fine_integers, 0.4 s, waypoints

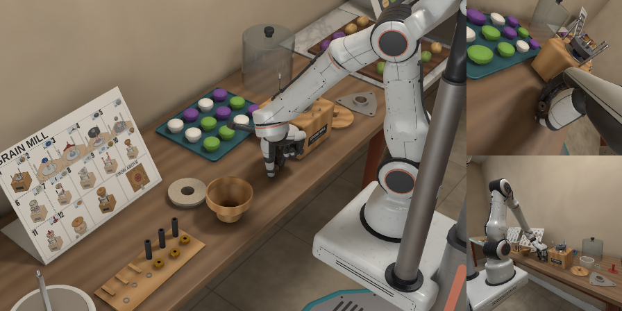R 453 -6 21, 0 1 -100, 34 -94 -1, 34, tips 21 39 177, 33 94 178, 9 94 178, -14 57 94, -30 56 85. Base. Camera -419 1211 1275, 50 -59 -63, -76 -65 1
45266,-623,2132,-30884,-5331,58,3362,2110,3879,17699,3331,9384,17767,909,9358,17751,-1376,5729,9416,-3030,5552,8453,0,0,0

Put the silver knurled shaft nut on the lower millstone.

45210,-633,2139,-30886,-5346,30,2283,2124,4581,17600,3331,8983,17767,909,8958,17751,-1380,5736,9435,-3004,5551,8453,16,-1,-2
